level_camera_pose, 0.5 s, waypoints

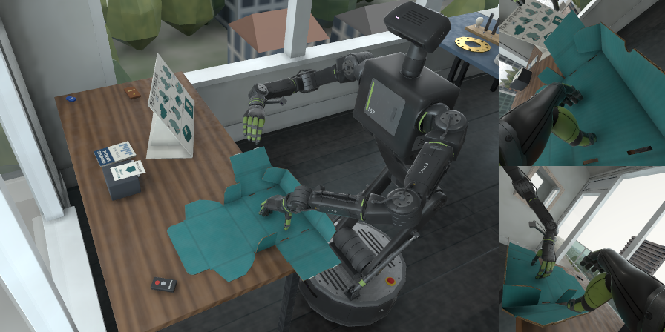R 62 953 1220, -7 72 -69, -6 -69 -72, 76, tips 15 1 124, 21 92 126, 4 92 126, -13 93 122, -28 94 107. L 139 1113 971, -4 100 -4, 59 -1 -81, 75, tips 16 -2 124, 21 -92 126, 4 -91 125, -12 -92 121, -28 -94 108. Base. Camera 1134, 2 66 75, 100 -3 0
R515738555493572431494431428076t500500500i500500500m500500500r500500500l500500500 L535778493496600496559499419075t500500500i500500500m500500500r500500500l500500500 B500500500

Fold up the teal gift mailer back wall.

R520738536506588453513452413096t500487499i500513499m500514500r500515499l499510495 L533760474486598489553498415049t500483500i500514500m500514501r500516500l500516501
